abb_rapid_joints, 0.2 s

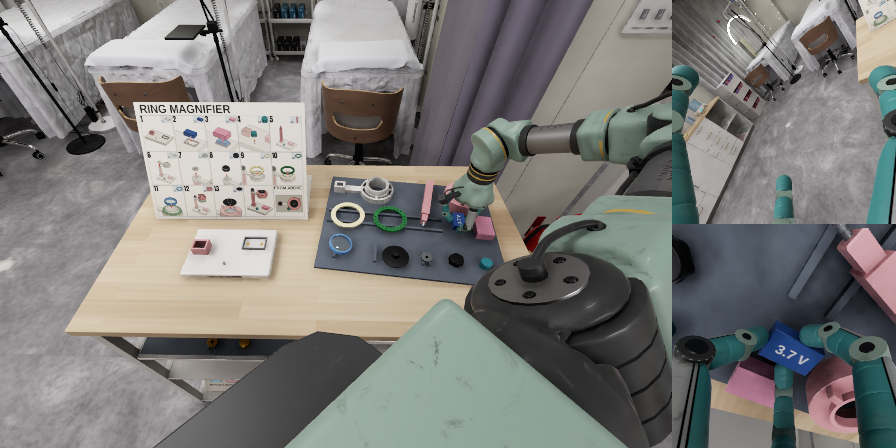R joints 46 96 -79 92 -105 68 -155, 273 -630 840, 0 0 -100, 68 -74 0, 31, tips 0 -23 146, 21 12 146, -21 12 146. L joints -39 28 81 131 -85 71 -157, 259 474 1122, 96 -27 -10, -28 -94 -19, 142, tips 0 82 147, 71 -41 147, -71 -41 147. Torso joints 392. Base. Head -40 49. Camera 81 -52 1424, 50 -42 -75, -64 -77 0
T_ROB_R: MoveAbsJ [46.3,95.5,-78.7,92.1,-105.4,67.8,-155.2], vmax, fine, tool0;
T_ROB_R: g_MoveTo 31.4;
T_ROB_R: Set_thumb [0.0,-23.2,145.8];
T_ROB_R: Set_index [20.9,11.7,146.2];
T_ROB_R: Set_middle [-21.0,11.8,146.1];
T_ROB_L: MoveAbsJ [-39.2,27.9,81.4,131.2,-85.1,71.2,-157.2], vmax, fine, tool0;
T_ROB_L: g_MoveTo 142.1;
T_ROB_L: Set_thumb [0.0,82.0,146.6];
T_ROB_L: Set_index [71.1,-41.0,146.5];
T_ROB_L: Set_middle [-71.1,-41.0,146.5];
Set_torso [391.9];
Set_base [0.0,0.0,0.0];
Set_head [-40.0,48.8];

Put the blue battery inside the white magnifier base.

T_ROB_R: MoveAbsJ [53.0,99.4,-79.7,99.7,-109.0,70.8,-148.5], vmax, fine, tool0;
T_ROB_R: g_MoveTo 16.8;
T_ROB_R: Set_thumb [0.0,-18.4,144.0];
T_ROB_R: Set_index [12.9,7.6,143.2];
T_ROB_R: Set_middle [-13.0,7.8,143.1];
T_ROB_L: MoveAbsJ [-39.2,27.8,81.3,131.1,-85.0,71.2,-157.5], vmax, fine, tool0;
Set_torso [392.7];
